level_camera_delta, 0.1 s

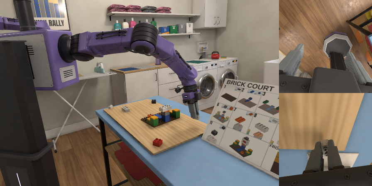R 259 364 838, 15 98 -14, 71 -1 71, 15. L -667 57 1323, 0 100 0, 97 0 -24, 94. Camera 444, -2 27 96, 100 6 0

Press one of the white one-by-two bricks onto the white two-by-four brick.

R442466526499510501485 L500500500500500500500
